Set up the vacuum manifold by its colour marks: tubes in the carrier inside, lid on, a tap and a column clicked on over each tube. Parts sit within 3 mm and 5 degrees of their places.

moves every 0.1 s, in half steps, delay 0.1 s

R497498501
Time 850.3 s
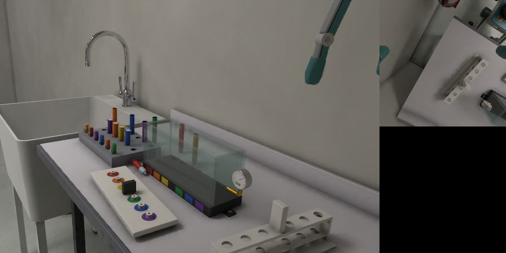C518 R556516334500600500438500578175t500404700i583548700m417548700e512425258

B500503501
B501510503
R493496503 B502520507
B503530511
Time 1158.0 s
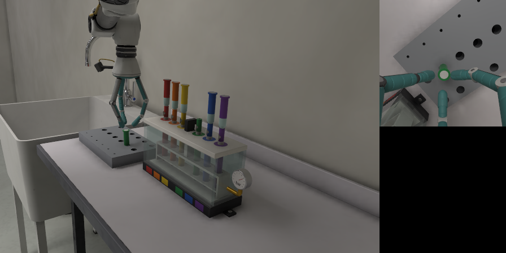C518 R455581489500600499549500587028t500479699i518510699m482510699e465484402

hold
R494504500
R493514501
R491532502501500501500
R493548501
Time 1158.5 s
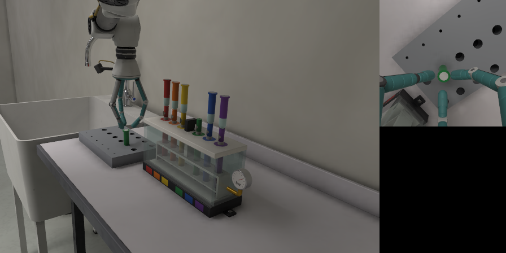C518 R455583489500600500549500587028t500479699i518510699m482510699e465484402

R496554498
R497548500
R499530499
R497514500
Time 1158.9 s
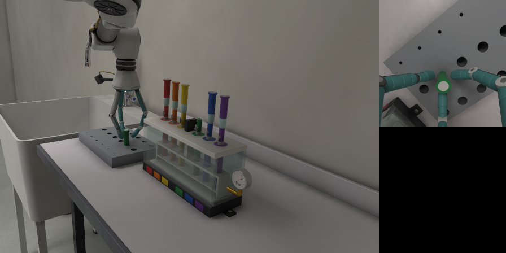C518 R454591489499600500549500587028t500479699i518510699m482510699e465488403

hold
Rt500503500i498499500m502499500
Rt500505500i496498500m507496500
Rt500505500m504498500
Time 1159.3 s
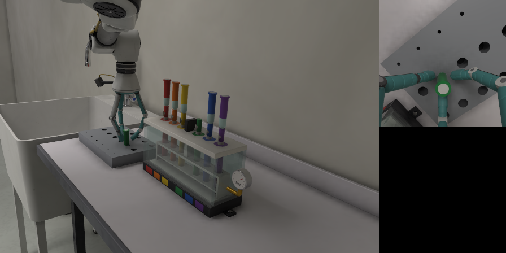C518 R454593490499600500549500587026t500481699i517510699m483510699e465489403

Rt500505500i496498500m504498500
Rt500505500i496498500m503498500
Ri496498500
Rt500503499i497498499m504498499
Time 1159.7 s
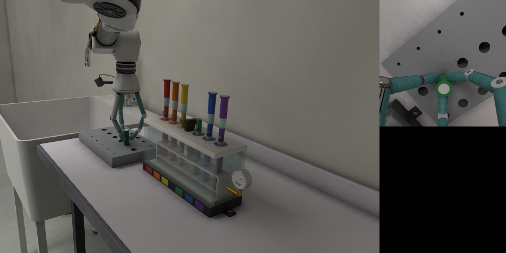C518 R454593489499600500549500587015t500487700i513507699m488507699e465489403

Rt500507497i491495496m510494496
Rt500511496i486492494m515491494
Rt500511496m515491494
R497492500
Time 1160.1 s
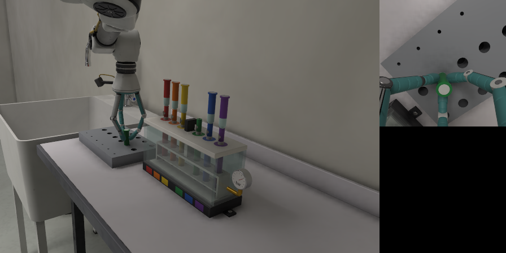C518 R454593489499600500549500587012t500488699i511507699m489507699e465489403

R497468500
R497436500i487492494e505466488
R497402500
R496378498
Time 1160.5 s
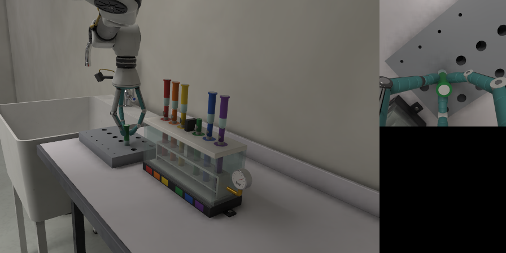C518 R455587490500600500549500587011t500489699i511507699m489506699e465488403

R496364498
R496360498
R502360496e500444482
R509362489500502500500
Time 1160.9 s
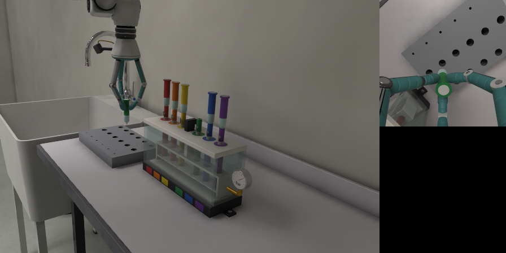C518 R454565489500600501549500587011t500489699i510506698m489506699e466479399

R523368474
R535374461500504500500
R550384447
R560394438500504503500
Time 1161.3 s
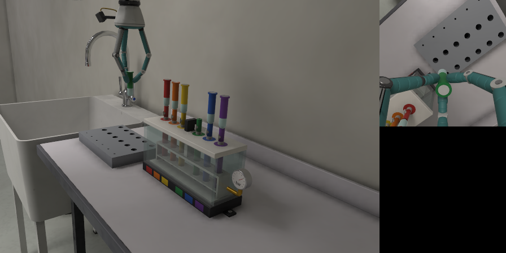C518 R459544485500600501550499586011t500489699i510506698m489506699e465471394

R569404430500504503500i488492495m515492493e491478430
R575414422500506503500e490482431
R581424417501506501500e487486428
R584434414501506501500
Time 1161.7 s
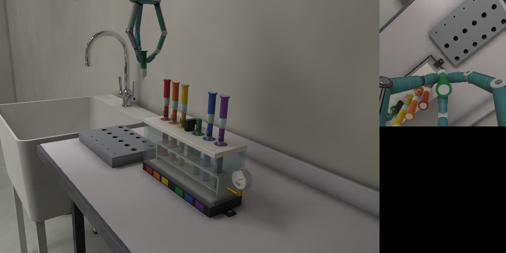C518 R469530475498600502552499585011t500489699i511506698m489506699e464466383

R587446411501506501500
R590454409499506501500
R593466406499508501500
R594476405499508501500
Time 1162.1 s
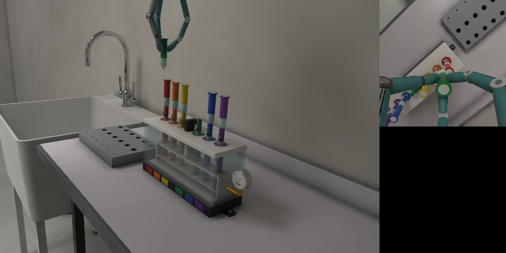C518 R486519459497600503556500583011t500489699i511506698m489506699e462466372

R593494403501506501500
R590514406501506501500
R577544418501506501500
R562570437
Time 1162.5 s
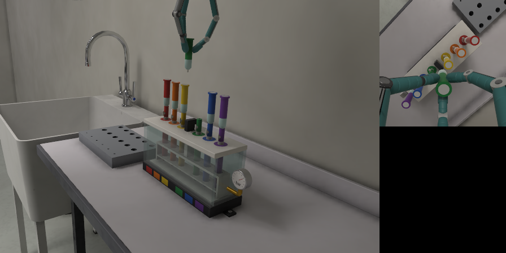C518 R501519445495600504558500581011t500489699i511506698m489506699e460469365

R538596461
R517606480
R502596493e495516488
R496574498e496506493
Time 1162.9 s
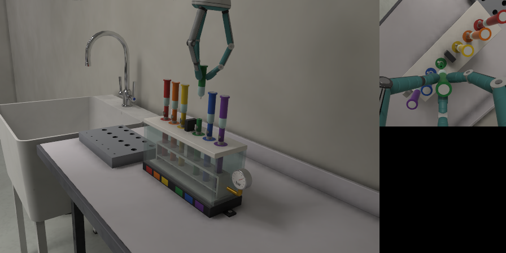C518 R509535436495600504560500580011t500489699i511506698m489506699e458473360

R494542500e499502496
Re500506497
R497504500
hold
